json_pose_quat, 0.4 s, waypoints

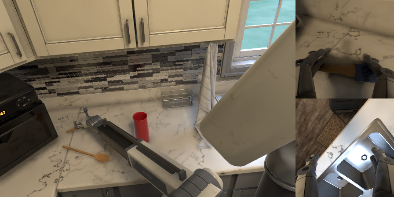R 663 -12 171, 0 0 -100, 0 100 0, 126, tips 0 -75 146, 12 74 147, -12 74 147. L 189 1014 20, 18 84 -51, 96 -26 -9, 98, tips 0 58 145, 12 -57 147, -12 -57 147. Camera -279 15 870, 59 57 -57, 65 -75 -7
{"right": {"position": [0.663, -0.012, 0.171], "rotation": [0.001, 0.000, -1.000, 0.001], "gripper": 0.126, "thumb": [0.000, -0.075, 0.146], "index": [0.012, 0.074, 0.147], "middle": [-0.012, 0.074, 0.147]}, "left": {"position": [0.189, 1.014, 0.020], "rotation": [0.331, -0.705, -0.510, -0.367], "gripper": 0.098, "thumb": [0.000, 0.058, 0.145], "index": [0.012, -0.057, 0.147], "middle": [-0.012, -0.057, 0.147]}}

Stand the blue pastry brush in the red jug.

{"right": {"position": [0.663, -0.013, 0.171], "rotation": [0.001, 0.000, -1.000, 0.000]}, "left": {"position": [0.187, 0.951, 0.019], "rotation": [0.330, -0.705, -0.509, -0.366], "gripper": 0.099, "thumb": [0.000, 0.059, 0.145]}}
